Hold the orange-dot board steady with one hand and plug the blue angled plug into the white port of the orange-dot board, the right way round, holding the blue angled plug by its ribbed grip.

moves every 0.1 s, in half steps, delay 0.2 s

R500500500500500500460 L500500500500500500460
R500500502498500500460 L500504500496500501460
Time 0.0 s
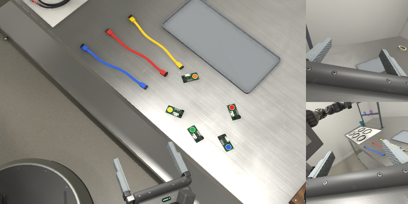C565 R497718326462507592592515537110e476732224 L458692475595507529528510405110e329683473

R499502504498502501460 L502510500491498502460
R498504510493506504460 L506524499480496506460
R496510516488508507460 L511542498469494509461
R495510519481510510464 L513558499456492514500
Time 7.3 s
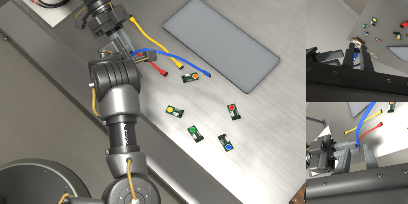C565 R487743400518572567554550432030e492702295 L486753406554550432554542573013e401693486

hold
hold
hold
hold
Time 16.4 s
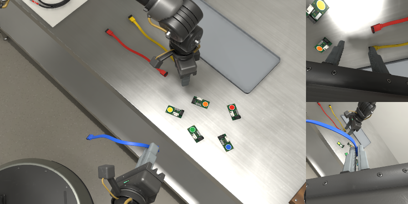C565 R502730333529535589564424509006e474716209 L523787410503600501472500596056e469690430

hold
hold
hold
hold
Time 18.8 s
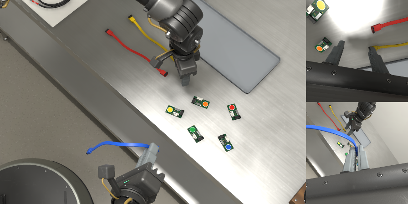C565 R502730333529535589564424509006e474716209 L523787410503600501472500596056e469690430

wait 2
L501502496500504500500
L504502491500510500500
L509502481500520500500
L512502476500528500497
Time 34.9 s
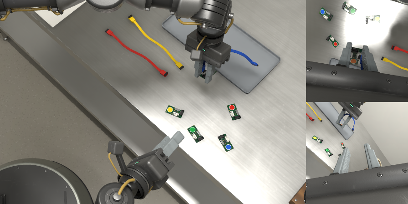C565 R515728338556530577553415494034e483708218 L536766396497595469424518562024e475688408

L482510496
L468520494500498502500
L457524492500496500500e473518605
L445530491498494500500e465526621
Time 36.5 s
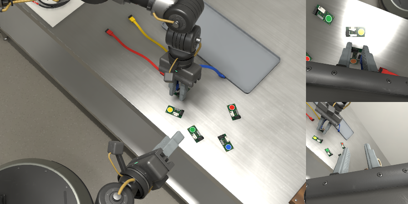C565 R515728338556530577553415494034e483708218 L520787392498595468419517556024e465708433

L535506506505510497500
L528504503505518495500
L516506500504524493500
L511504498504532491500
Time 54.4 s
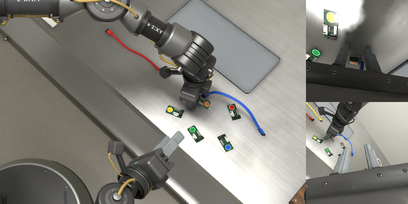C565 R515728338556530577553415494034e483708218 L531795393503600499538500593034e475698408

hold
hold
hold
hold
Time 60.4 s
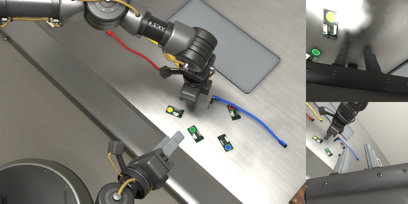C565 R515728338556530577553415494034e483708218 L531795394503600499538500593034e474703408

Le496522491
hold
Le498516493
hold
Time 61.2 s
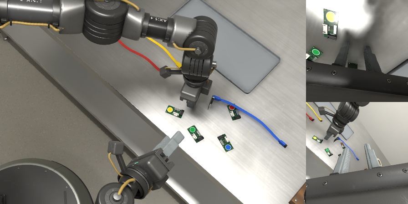C565 R515728338556530577553415494034e483708218 L531795394503600499538500593034e473710405

hold
Le492522506
Le492526508
Le489530510
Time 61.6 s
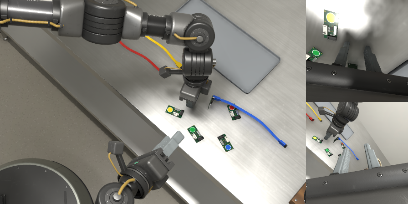C565 R515728338556530577553415494034e483708218 L531795394503600499538500593034e472713406

Le490526508
L500500498e488528505
Le487532501
Le484538498
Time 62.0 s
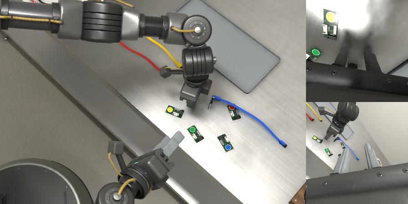C565 R515728338556530577553415494034e483708218 L531795394503600499538500593034e470718407

Le482542496
L500498502500500500508e485536494
L502494500e493518494
L507488498
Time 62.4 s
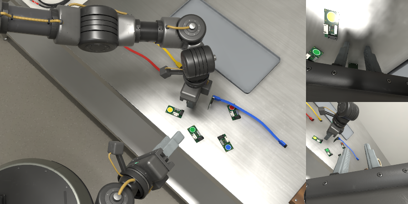C565 R515728338556530577553415494034e483708218 L531795393503600499538500593034e467725407

L512476495
L516466494
L520462493
L523464491
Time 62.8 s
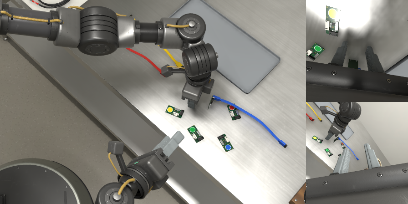C565 R515728338556530577553415494034e483708218 L533791393503600499538500593042e467726406

L529468489501500502500
L532472487
L529478489501500504500
L525482492e508476483
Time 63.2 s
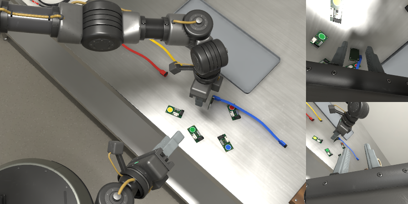C565 R515728338556530577553415494034e483708218 L538785391502600499538500593042e471718404

L518488494e503492486
L511494497e500504492
hold
hold
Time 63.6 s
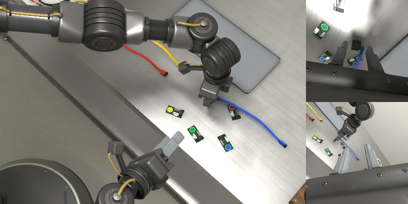C565 R515728338556530577553415494034e483708218 L542782389500600500538500593042e473712400

hold
L500502500500500500497
L500506500500498500496
L500510498
L499514498502500500497
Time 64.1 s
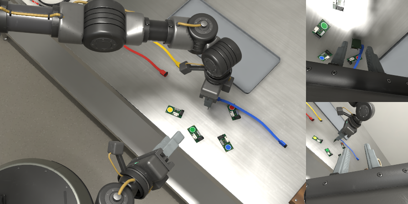C565 R515728338556530577553415494034e483708218 L543782389500600500538500593040e473712400

L498512500
L500508500500500500497
hold
L500502500
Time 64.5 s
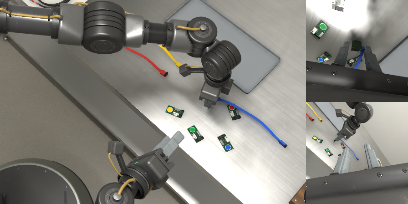C565 R515728338556530577553415494034e483708218 L543784389500600500537500593035e473713399

hold
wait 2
L500498500500500500497
L500500500500500500496
hold
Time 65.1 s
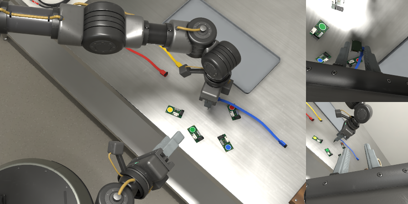C565 R515728338556530577553415494034e483708218 L543785389500600500537500593032e472713399

L500500500500500500497
hold
L500498500500500500497
hold
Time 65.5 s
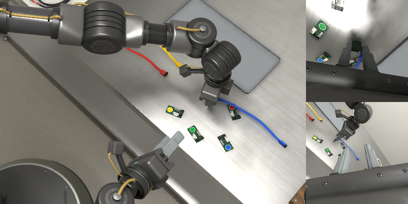C565 R515728338556530577553415494034e483708218 L543785389500600500537500593025e473713399

hold
L500500500499500496496
L498500501497500489509
L493504504492500482500
L488504505488500474500
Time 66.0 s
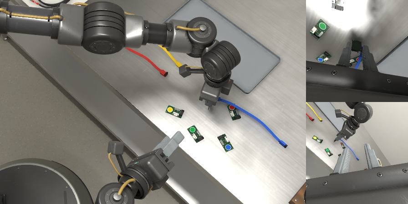C565 R515728338556530577553415494034e483708218 L543784389502600500537499593024e472713399

L485506505485500470500
L484506506486500466500
L486506507486500466500
L486506505486500466500
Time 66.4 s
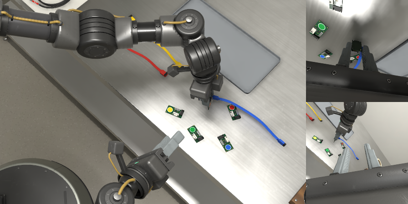C565 R515728338556530577553415494034e483708218 L541785390521598492537500593025e466729405

L486508505486500472500
L484508506492500482500
L486510507499500498500
L486510507503500511500
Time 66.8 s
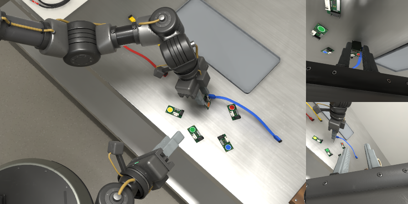C565 R515728338556530577553415494034e483708218 L539786391539591485537500593025e453747410

L488512507509498523500e531470481
L488514507512500528500e539460468
L486516505513500532500e539458466
L487518503513500532500e535456473
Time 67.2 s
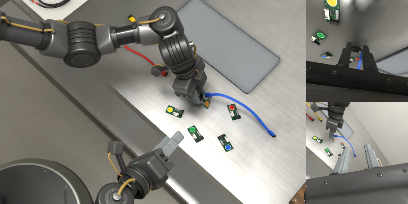C565 R515728338556530577553415494034e483708218 L535788392533593487537500593025e454747409

L489516502513500530500e530460478
L491516504512500528500e524466485
L491514502511500523500e519470490
L493514502508500518500e514476495
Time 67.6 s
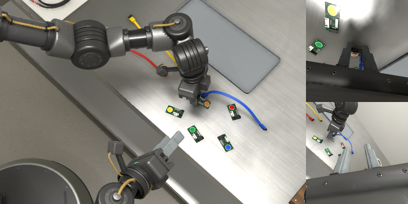C565 R515728338556530577553415494034e483708218 L533791393513599495537500593025e460738404

L496512501505500512500e511482498
L498510501502500507500e506490499
L498506501501500504500
hold
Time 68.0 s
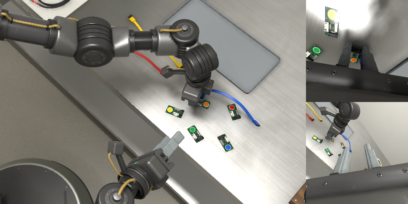C565 R515728338556530577553415494034e483708218 L532794393502600500537500593025e464733403

hold
L500500500500500500504
hold
Le508482508
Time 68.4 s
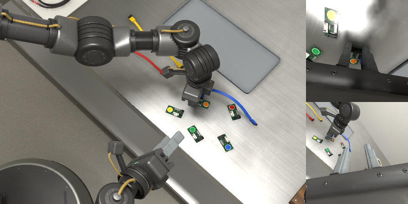C565 R515728338556530577553415494034e483708218 L532795393500600500537500593025e464733403

Le517464514
L500500500e523450516
L500500500500500500500e522450511
Le519454505
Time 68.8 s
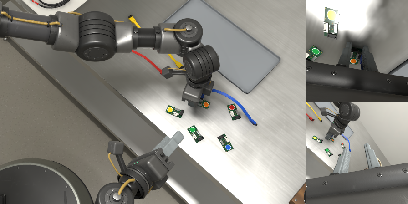C565 R515728338556530577553415494034e483708218 L532795393500600500537500593024e466729404

Le516458500
Le515458495
Le515458487
Le514460483
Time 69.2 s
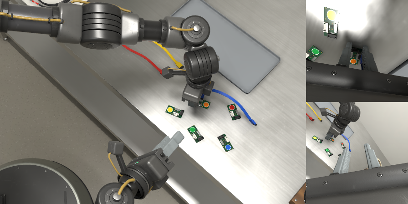C565 R515728338556530577553415494034e483708218 L532795393500600500537500593024e469720406

Le513464479
Le513464472
L500500500e510468465
Le510468459
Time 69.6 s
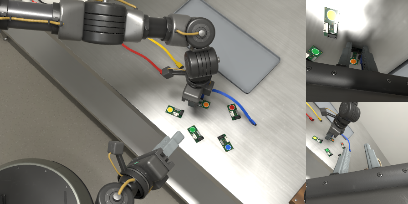C565 R515728338556530577553415494034e483708218 L532795393500600500537500593024e472712403

L500498500
L500494500
L501484504500502498500
L498474508501504496500
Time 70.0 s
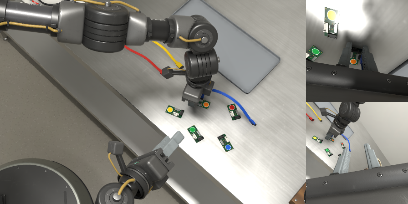C565 R515728338556530577553415494034e483708218 L532795393500600500537500593024e474707396

L502464511504508493500e495508565
L493464513505512495500e495484565
L484464515507514498500e498466561
L477464519509516496500e495468571
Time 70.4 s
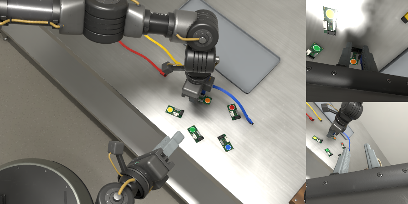C565 R515728338556530577553415494034e483708218 L533790395503600502539497592024e473709404

L479460526514520493500e495464565
L482460531520524493500e492464551
L484462531525526492500e495462536
L485466527525524492500e498462526
